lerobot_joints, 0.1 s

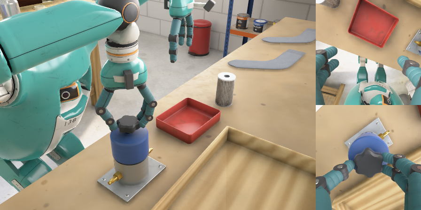R joints -31 137 89 107 -60 96 -158, 421 -205 1003, 0 0 -100, 78 63 0, 43, tips 0 -32 146, 12 29 147, -12 28 146. L joints 149 55 -81 91 -57 101 -18, 460 59 1073, 0 0 -100, 0 -100 0, 100, tips 0 59 146, 12 -58 146, -12 -58 146. Torso joints 347. Base. Camera 653 -664 1365, -28 80 -54, 94 33 -1
{"right_j1.pos": -31.3, "right_j2.pos": 136.8, "right_j3.pos": 89.1, "right_j4.pos": 107.1, "right_j5.pos": -59.6, "right_j6.pos": 96.2, "right_j7.pos": -158.1, "right_grip.pos": 34, "right_thumb_x.pos": 0.0, "right_thumb_y.pos": -31.9, "right_thumb_z.pos": 145.8, "right_index_x.pos": 11.5, "right_index_y.pos": 28.5, "right_index_z.pos": 146.7, "right_middle_x.pos": -11.5, "right_middle_y.pos": 28.1, "right_middle_z.pos": 146.4, "left_j1.pos": 149.5, "left_j2.pos": 54.6, "left_j3.pos": -81.0, "left_j4.pos": 91.2, "left_j5.pos": -57.4, "left_j6.pos": 101.4, "left_j7.pos": -17.8, "left_grip.pos": 79, "left_thumb_x.pos": 0.0, "left_thumb_y.pos": 58.5, "left_thumb_z.pos": 145.6, "left_index_x.pos": 11.5, "left_index_y.pos": -58.1, "left_index_z.pos": 146.3, "left_middle_x.pos": -11.5, "left_middle_y.pos": -58.1, "left_middle_z.pos": 146.3, "t1.pos": 346.6, "forward.pos": 0.0, "left.pos": 0.0, "turn_left.pos": 0.0}

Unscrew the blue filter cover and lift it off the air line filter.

{"right_j1.pos": -28.9, "right_j2.pos": 137.1, "right_j3.pos": 85.8, "right_j4.pos": 107.0, "right_j5.pos": -58.5, "right_j6.pos": 95.2, "right_j7.pos": -134.3, "right_grip.pos": 40, "right_thumb_x.pos": 0.0, "right_thumb_y.pos": -36.2, "right_thumb_z.pos": 145.2, "right_index_x.pos": 11.5, "right_index_y.pos": 34.6, "right_index_z.pos": 146.7, "right_middle_x.pos": -11.5, "right_middle_y.pos": 34.2, "right_middle_z.pos": 146.4, "left_j1.pos": 149.5, "left_j2.pos": 54.6, "left_j3.pos": -81.0, "left_j4.pos": 91.2, "left_j5.pos": -57.4, "left_j6.pos": 101.4, "left_j7.pos": -17.8, "left_grip.pos": 79, "left_thumb_x.pos": 0.0, "left_thumb_y.pos": 58.8, "left_thumb_z.pos": 145.6, "left_index_x.pos": 11.5, "left_index_y.pos": -58.5, "left_index_z.pos": 146.2, "left_middle_x.pos": -11.5, "left_middle_y.pos": -58.5, "left_middle_z.pos": 146.2, "t1.pos": 346.8, "forward.pos": -0.1, "left.pos": 0.2, "turn_left.pos": 0.0}
